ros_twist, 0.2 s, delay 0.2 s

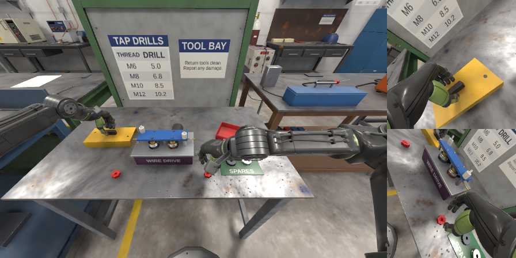R 388 -55 909, 1 1 -100, 82 58 1, 35, tips 15 22 124, 24 72 125, 6 72 125, -10 40 66, -21 39 60. L 593 413 904, 1 -1 -100, -100 8 -1, 34, tips 15 -22 124, 21 -71 126, 4 -71 125, -13 -71 121, -28 -73 109. Base. Head 0 40. Camera 107 2 1319, 76 0 -64, 0 -100 0

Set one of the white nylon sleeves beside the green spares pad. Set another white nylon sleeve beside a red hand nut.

right_twist: {linear: {x: 0.000, y: 0.000, z: 0.000}, angular: {x: 0.00, y: 0.00, z: 0.00}}
right_gripper: {position: 0.035}
right_thumb: {thumb_x: 0.000, thumb_y: 0.000, thumb_z: 0.000}
right_index: {index_x: 0.000, index_y: 0.000, index_z: 0.000}
right_middle: {middle_x: 0.000, middle_y: 0.000, middle_z: 0.000}
right_ring: {ring_x: 0.000, ring_y: 0.000, ring_z: 0.000}
right_little: {little_x: 0.000, little_y: 0.000, little_z: 0.000}
left_twist: {linear: {x: -0.002, y: -0.001, z: 0.060}, angular: {x: 0.00, y: 0.00, z: 0.00}}
left_gripper: {position: 0.034}
left_thumb: {thumb_x: 0.000, thumb_y: 0.000, thumb_z: 0.000}
left_index: {index_x: 0.000, index_y: 0.000, index_z: 0.000}
left_middle: {middle_x: 0.000, middle_y: 0.000, middle_z: 0.000}
left_ring: {ring_x: 0.000, ring_y: 0.000, ring_z: 0.000}
left_little: {little_x: 0.000, little_y: 0.000, little_z: 0.000}
cmd_vel: {linear: {x: 0.000, y: 0.000}, angular: {z: 0.00}}
head: {pan: 0.00, tilt: 0.00}
